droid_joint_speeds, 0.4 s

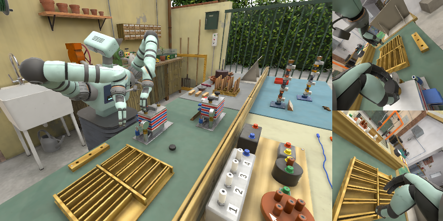R joints 139 77 -108 123 -137 115 -113, 495 -263 206, -6 -14 -99, 77 -64 4, 38, tips 12 14 104, 20 64 105, 5 65 105. L joints 160 36 -130 112 -35 14 174, 449 -65 178, 0 0 -100, -47 88 0, 29, tips 13 -18 104, 20 -60 105, 6 -61 105. Torso joints 149. Base. Camera 989 -634 537, -52 74 -44, 83 56 -3

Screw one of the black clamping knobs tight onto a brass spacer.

[-0.01, -0.01, 0.00, -0.01, 0.00, -0.01, 0.00, 0.53, 0.000, 0.000, 0.000, 0.000, 0.000, 0.000, 0.000, 0.000, 0.000, -0.48, 0.24, 0.44, -0.20, -0.08, 0.53, -1.03, 0.82, 0.000, 0.000, 0.000, -0.001, 0.003, 0.000, -0.002, 0.003, 0.000, 0.001, 0.000, 0.000, 0.000]
